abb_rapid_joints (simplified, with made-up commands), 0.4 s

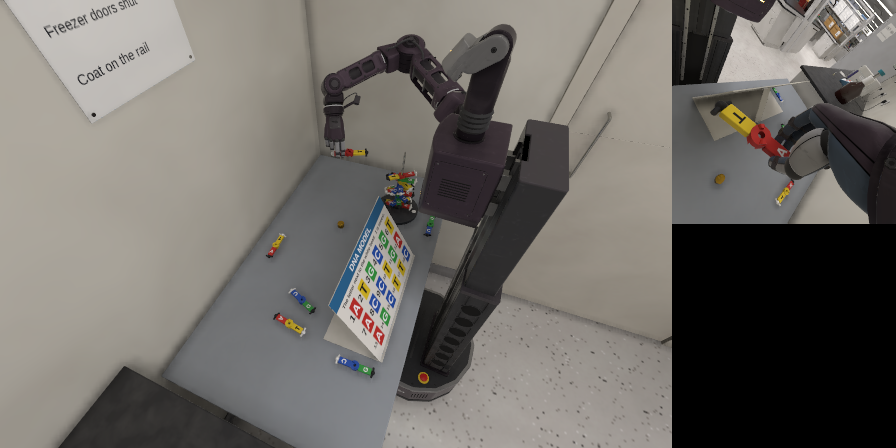R joints 114 43 -116 101 142 -66 -78, 424 -94 1125, 0 0 -100, -46 89 0, 14, tips 13 26 104, 20 52 105, 4 52 105, -9 35 47, -18 35 43. Torso joints 756. Base. Camera 46 670 1752, 31 -57 -76, -90 -43 -5
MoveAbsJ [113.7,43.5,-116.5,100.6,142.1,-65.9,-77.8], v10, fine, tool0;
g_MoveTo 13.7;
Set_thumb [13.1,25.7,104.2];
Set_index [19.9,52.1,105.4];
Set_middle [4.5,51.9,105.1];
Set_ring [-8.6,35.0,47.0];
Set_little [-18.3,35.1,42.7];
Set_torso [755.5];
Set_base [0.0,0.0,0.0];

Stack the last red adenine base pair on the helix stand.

MoveAbsJ [113.8,43.5,-116.5,100.7,142.1,-65.8,-77.8], v200, fine, tool0;
g_MoveTo 0.0;
Set_thumb [14.9,44.1,97.8];
Set_index [18.1,42.1,101.5];
Set_middle [4.3,42.4,101.2];
Set_ring [-8.3,34.8,47.2];
Set_little [-17.9,34.7,43.5];
Set_base [-14.5,10.5,-9.7];
